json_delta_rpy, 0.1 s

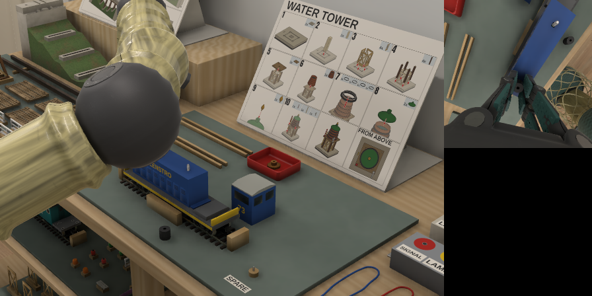R 664 187 124, 0 0 -100, -83 -56 0, 14. Camera 393 -1005 734, 29 84 -46, 94 -33 -1

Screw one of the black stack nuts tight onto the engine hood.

{"arm": {"rotation": {"roll": -0.1, "pitch": -0.1, "yaw": -11.4}, "grip": 0.00}}
